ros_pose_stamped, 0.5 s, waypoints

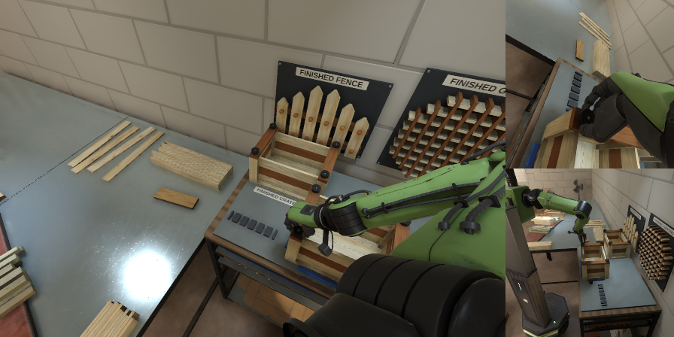R 325 -361 1041, 1 -12 -99, 97 22 -2, 21, tips 15 28 124, 25 64 125, 4 64 125, -10 41 60. Base. Head -35 47. Camera 115 -46 1686, 56 -39 -73, -58 -82 0
pose: {position: {x: 0.3252, y: -0.3612, z: 1.0415}, orientation: {x: 0.622, y: 0.781, z: -0.045, w: 0.043}}
gripper: {position: 0.0209}
thumb: {thumb_x: 0.0147, thumb_y: 0.0280, thumb_z: 0.1239}
index: {index_x: 0.0255, index_y: 0.0643, index_z: 0.1254}
middle: {middle_x: 0.0043, middle_y: 0.0636, middle_z: 0.1247}
ring: {ring_x: -0.0097, ring_y: 0.0405, ring_z: 0.0604}
base: {forward: 0.0000, left: 0.0000, turn_left: 0.000}
head: {pan: -0.613, tilt: 0.819}

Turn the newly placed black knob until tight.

pose: {position: {x: 0.3252, y: -0.3622, z: 1.0425}, orientation: {x: 0.753, y: 0.658, z: 0.013, w: -0.007}}
gripper: {position: 0.0059}
thumb: {thumb_x: 0.0181, thumb_y: 0.0553, thumb_z: 0.1138}
index: {index_x: 0.0218, index_y: 0.0488, index_z: 0.1200}
middle: {middle_x: 0.0054, middle_y: 0.0499, middle_z: 0.1191}
ring: {ring_x: -0.0097, ring_y: 0.0415, ring_z: 0.0570}
